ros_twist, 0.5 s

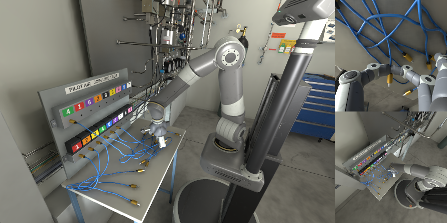R 426 83 763, -1 -19 -98, 71 -69 13, 0, tips 0 -12 158, 30 106 170, 0 8 160, -30 104 171. Camera 97 750 1353, 36 -82 -45, -90 -43 6

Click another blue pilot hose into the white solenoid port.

twist: {linear: {x: 0.023, y: -0.086, z: 0.033}, angular: {x: -0.05, y: 0.01, z: -0.01}}
gripper: {position: 0.000}
thumb: {thumb_x: 0.000, thumb_y: 0.005, thumb_z: -0.003}
index: {index_x: 0.000, index_y: -0.011, index_z: 0.006}
middle: {middle_x: 0.000, middle_y: -0.007, middle_z: -0.005}
ring: {ring_x: 0.000, ring_y: -0.012, ring_z: 0.007}
